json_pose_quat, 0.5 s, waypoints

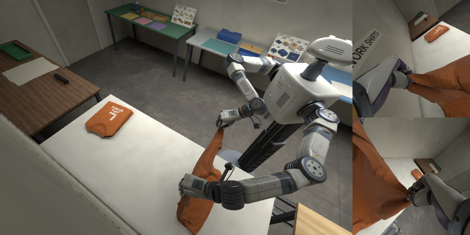R 516 129 482, 17 -2 -98, 97 -17 17, 0, tips 17 42 124, 22 53 126, 4 47 125, -12 47 122, -28 49 110. L 751 412 481, 14 -9 -99, -84 52 -17, 0, tips 12 -44 123, 21 -50 126, 2 -51 127, -12 -46 121, -27 -49 109. Base. Camera 869 598 1183, -13 -62 -77, -99 13 7
{"right": {"position": [0.516, 0.129, 0.482], "rotation": [0.065, 0.762, 0.642, 0.058], "gripper": 0.000, "thumb": [0.017, 0.042, 0.124], "index": [0.022, 0.053, 0.126], "middle": [0.004, 0.047, 0.125], "ring": [-0.012, 0.047, 0.122], "little": [-0.028, 0.049, 0.110]}, "left": {"position": [0.751, 0.412, 0.481], "rotation": [0.040, -0.483, 0.871, -0.074], "gripper": 0.000, "thumb": [0.012, -0.044, 0.123], "index": [0.021, -0.050, 0.126], "middle": [0.002, -0.051, 0.127], "ring": [-0.012, -0.046, 0.121], "little": [-0.027, -0.049, 0.109]}, "base": [0.000, 0.000, 0.000]}

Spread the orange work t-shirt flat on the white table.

{"right": {"position": [0.513, 0.131, 0.484], "rotation": [0.067, 0.762, 0.641, 0.058], "thumb": [0.021, 0.079, 0.102], "index": [0.019, 0.028, 0.114], "middle": [0.005, 0.037, 0.119], "ring": [-0.012, 0.048, 0.122]}, "left": {"position": [0.748, 0.415, 0.483], "rotation": [0.041, -0.483, 0.871, -0.076], "thumb": [0.020, -0.080, 0.102], "index": [0.018, -0.027, 0.114], "middle": [0.005, -0.037, 0.119], "little": [-0.027, -0.050, 0.109]}}
